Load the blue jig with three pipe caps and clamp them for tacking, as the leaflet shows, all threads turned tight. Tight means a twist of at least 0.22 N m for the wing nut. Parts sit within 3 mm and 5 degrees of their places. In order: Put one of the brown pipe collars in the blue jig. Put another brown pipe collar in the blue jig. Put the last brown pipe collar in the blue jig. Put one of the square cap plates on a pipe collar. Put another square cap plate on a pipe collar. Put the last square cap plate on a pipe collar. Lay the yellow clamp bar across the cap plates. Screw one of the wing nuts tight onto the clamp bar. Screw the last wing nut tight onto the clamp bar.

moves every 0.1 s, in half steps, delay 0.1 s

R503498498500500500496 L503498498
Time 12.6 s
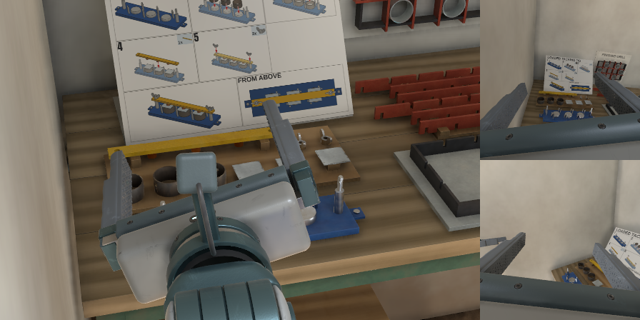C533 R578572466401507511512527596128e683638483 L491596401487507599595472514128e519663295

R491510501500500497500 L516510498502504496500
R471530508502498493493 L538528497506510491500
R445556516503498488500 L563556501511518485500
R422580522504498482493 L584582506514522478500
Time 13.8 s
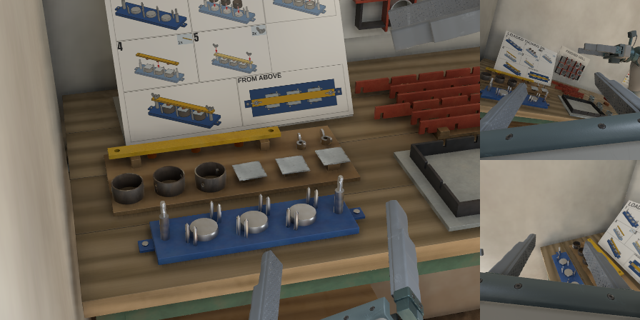C533 R544606475406532508514517598090e669644478 L526629407512492599582445486128e565686296

R398606530507496475500 L621566531506514481500e636512517
R398606530507496475493 L605552525505512484500e615506515
R398604530508496477500 L575534517
R396604531510498476494 L544518510
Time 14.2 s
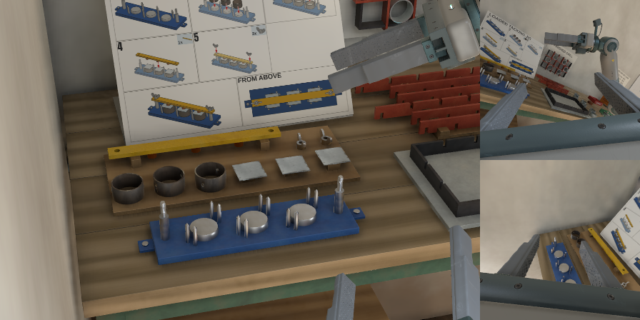C533 R528622481410544507513512598076e659642476 L544639411518487598575437478128e588689298

R396604531510498476500 L520506503500502497500
R395604529507498475493
R398604530507498475500
R398604530507498475496
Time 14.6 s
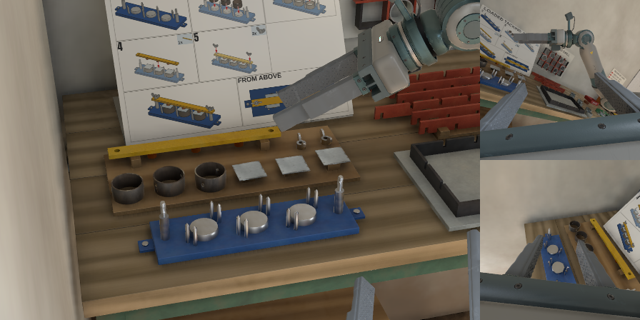C533 R511639485417555507512506599063e646638473 L547641412518486597573436477128e593689298

R408600527506498478500
R423594524507498482500
R447586519506498488500
R469574512
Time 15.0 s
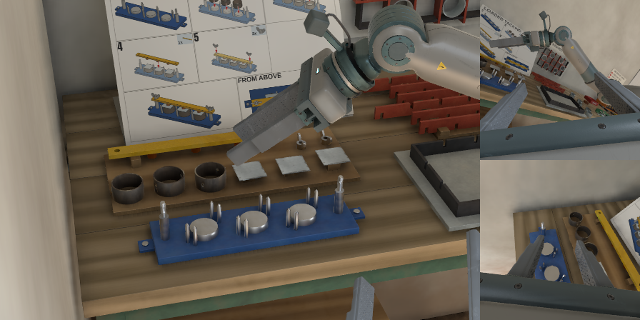C533 R497655490424564508511501599059e631632468 L547641412518486597573436477128e593689298

R488556507502500496500
R498532501
hold
hold
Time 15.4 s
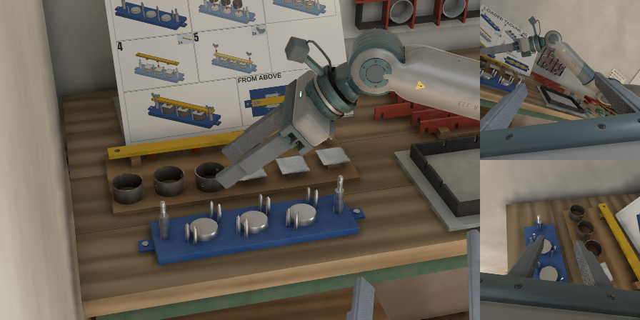C533 R494664491425566508511500599059e626632464 L547641412519486597573436477128e593689298

hold
R502498499
hold
hold
L504498499
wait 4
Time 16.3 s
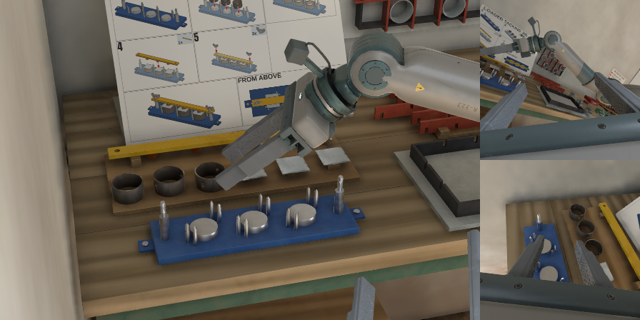C533 R494664491425566508511500599059e626632464 L547641412519486597573436477128e593689298

B504501501
B514503504
B528505508
L498502504 B541508512
B550510514
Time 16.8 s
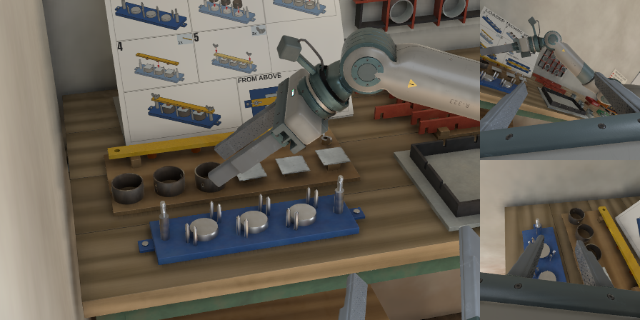C533 R490663492425566508510499600059e621632468 L544641414517486597573436478128e590689302

B555511515
B555511515
B550510515
B541509512
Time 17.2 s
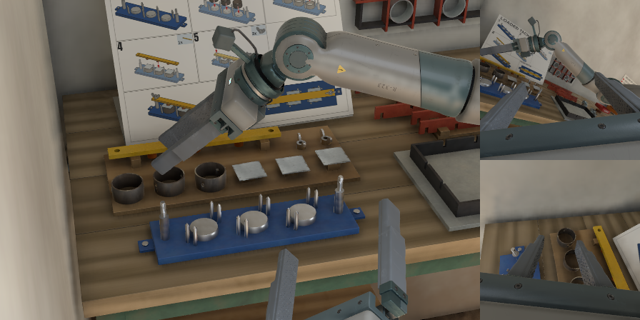C533 R467665503425566504506500600059e601632482 L525641427513486598574436481128e577689315

B530506509
B516503505
hold
hold
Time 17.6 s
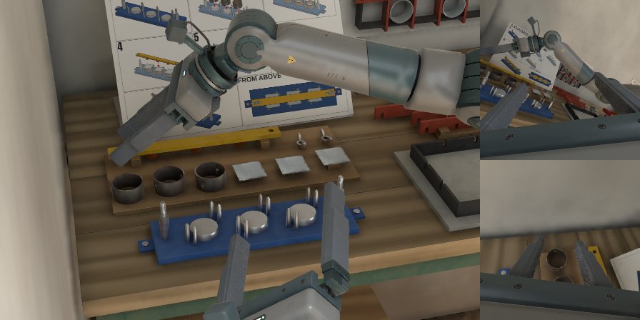C533 R453665507425566502503500600059e588632491 L513641433511486598574436483128e569688323

hold
hold
hold
hold
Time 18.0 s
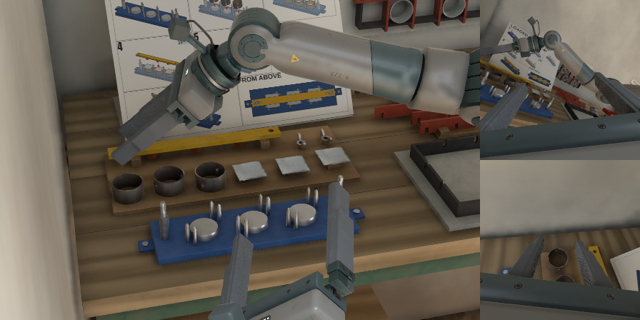C533 R455664506425566502503500600059e588632491 L514641432511486598575436483128e569689323

hold
hold
hold
hold
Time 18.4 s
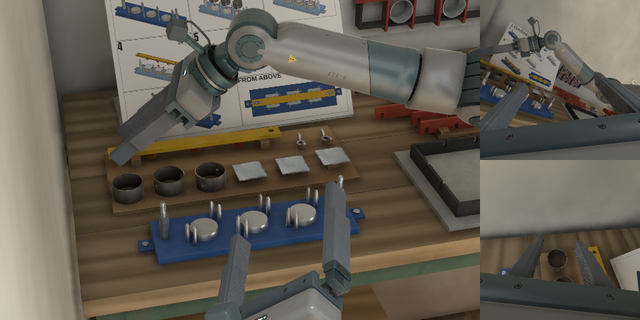C533 R454664507425566502503500600059e588632491 L514641433511486598575436483128e569689323

R503500500
R502514499
R502532499
R502550499
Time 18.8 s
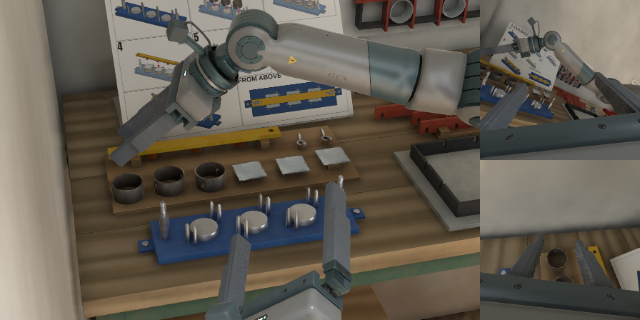C533 R454665507425566502503500600059e588632491 L514641433511486598575436483128e569689323

R501558502
R501558502
R501554502
R502548499
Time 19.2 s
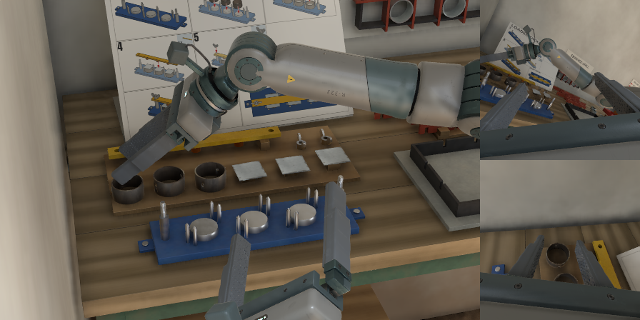C533 R454674507425566502503500600059e588635489 L514641433511486598575436483128e569689323

R502538499
R504524499
hold
hold
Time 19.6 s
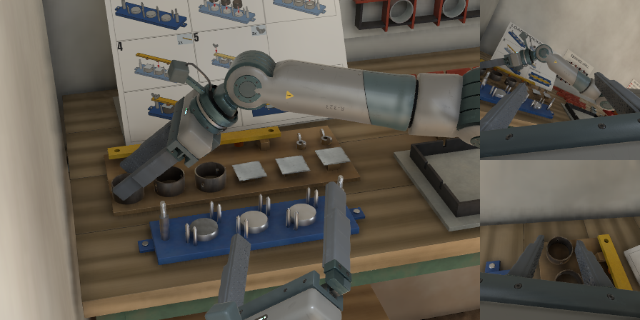C533 R454680507425566502503500600059e587637487 L514641433511486598575436483128e569689323

R503500500
R502498499500500500482
R502498499
hold
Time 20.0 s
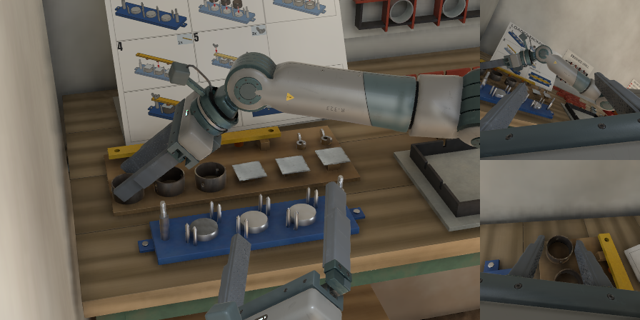C533 R454681507425566502503500600048e588637487 L514641433511486598575436483128e569689323

hold
R503492500
R503472500
R506444498500500500490
R521414485500492500500
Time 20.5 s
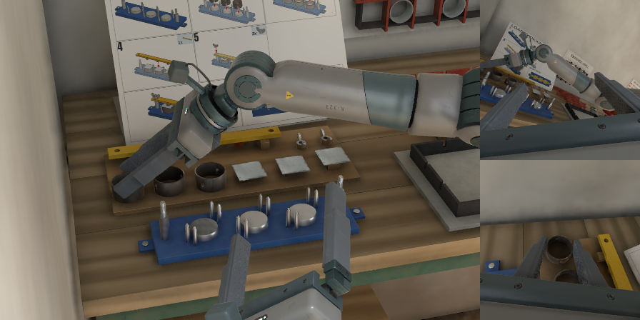C533 R454680507425566502503500600048e587637487 L514641433511486598575436483128e569689323

R541400468500484500500
R566414445498470501500
R589444428498460501500
R604472415498452501500
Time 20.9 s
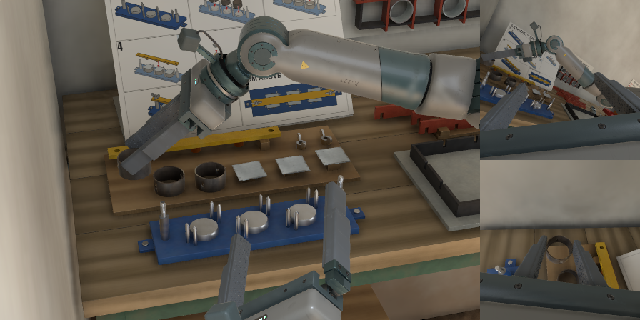C533 R459666502425566496494500600048e592635493 L514641433511486598575436483128e569689323

R612490409500450500500e582538534
R610502410500450500500
R605516416499452498500
R583532434497462500500
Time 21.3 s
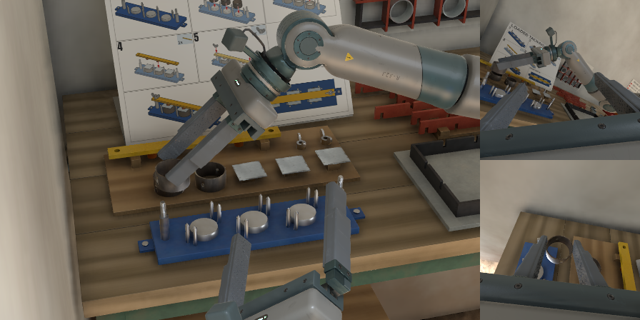C533 R476664489428566478470499595048e605640499 L514641433511486598575436483128e569689323

R559550452497472500500
R534560472
R517560485
R508542494
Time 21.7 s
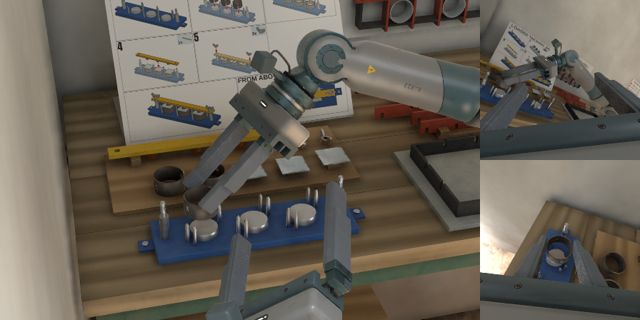C533 R484672482432566467456500590048e613645500 L514641433511486598575436483128e569689323

R503524498
hold
hold
hold
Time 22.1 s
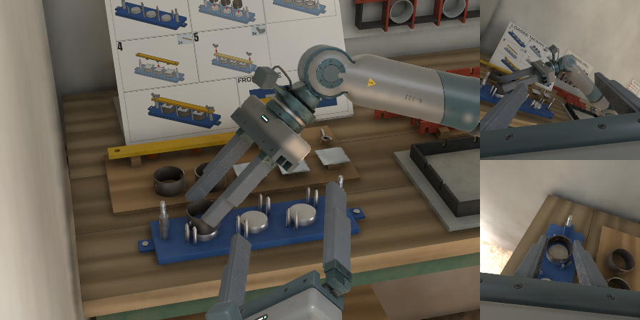C533 R485676481432566466455500590048e614648498 L514641433511486598575436483128e569689323

hold
hold
hold
R503494498
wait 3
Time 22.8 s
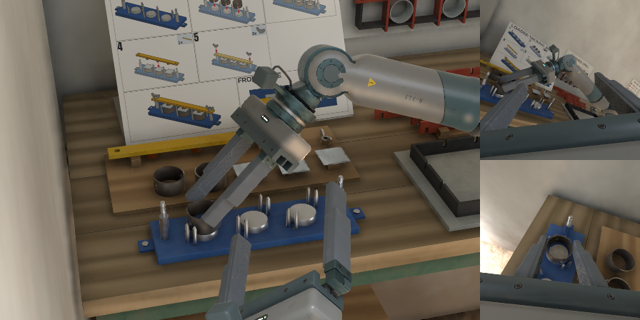C533 R485676481433566466456500590048e614648498 L514641433511486598575436483128e569689323

hold
R502500499
R501504502502500499500
R501508502
R500510500
R502510499
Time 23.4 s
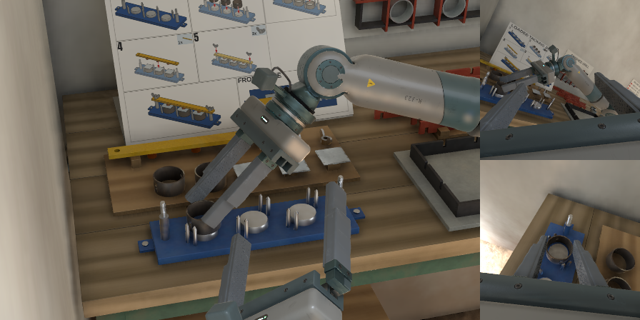C533 R485677482433566467455500590048e614648498 L514641433511486598575436483128e569689323

R502512499
R503512498
R502512499
R502510499
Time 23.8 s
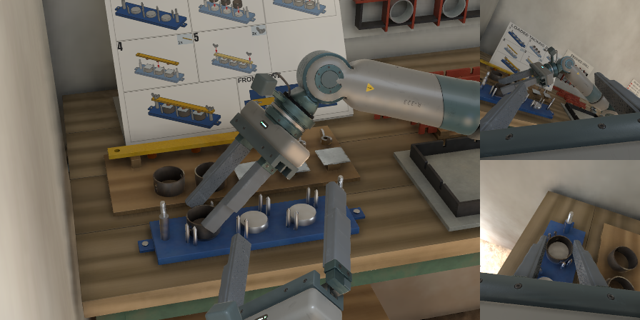C533 R485679481433566467455500590048e614648498 L514641433511486598575436483128e569689323

hold
hold
hold
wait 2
R503500500500500500510
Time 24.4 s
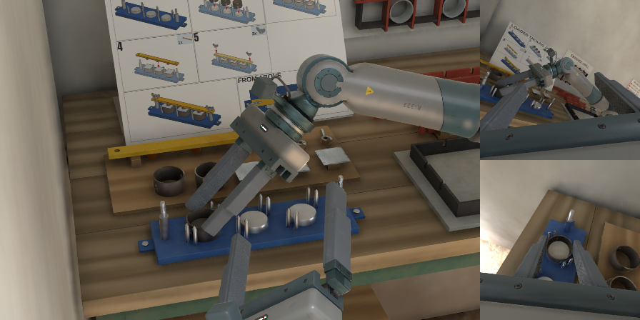C533 R485680481433566467456500590048e614649497 L514641433511486598575436483128e569689323

R503500500500500500508
R502498499
hold
R502482499
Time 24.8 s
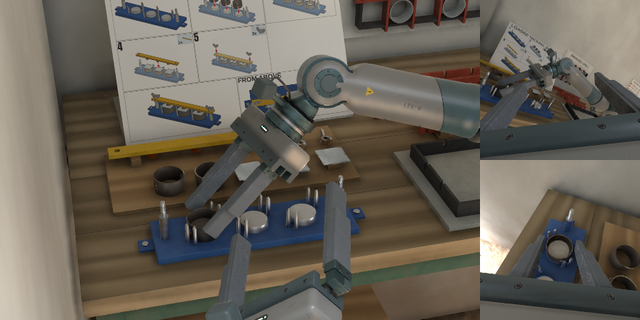C533 R485680482433566467456500590056e614649497 L514641433511486598575436483128e569689323

R502460499
R495434514500506500500
R483418535500518500500
R469422562500530500500
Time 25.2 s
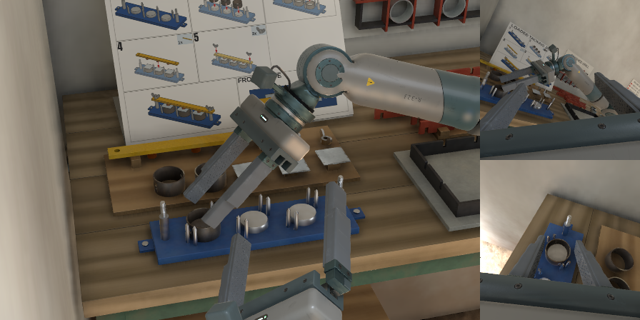C533 R484674482432566468457500590056e613647499 L514641433511486598575436483128e569689323

R458446582500540500500
R452468597501544502500
R449488604501548502500e466488488
R451496603501548502503
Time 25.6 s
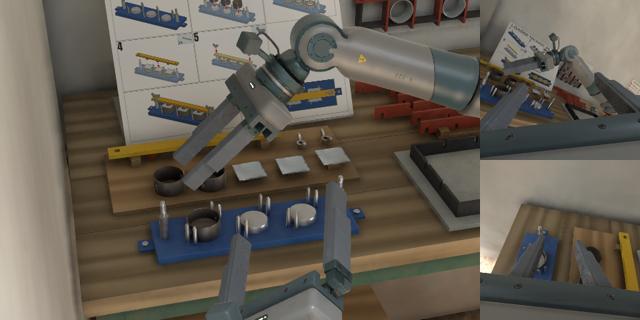C533 R478666495428566482476500597056e610642501 L514641433511486598575436483128e569689323

R453508596501546502500
R463520579501538502500
R476536552501526502500
R488538528
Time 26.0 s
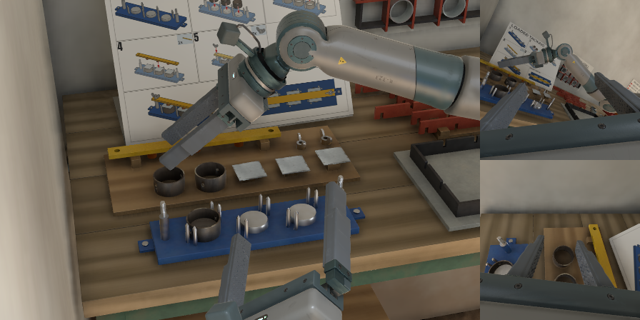C533 R471668509425566499498500600059e604640498 L514641433511486598575436483128e569688323

R498530511
hold
hold
hold
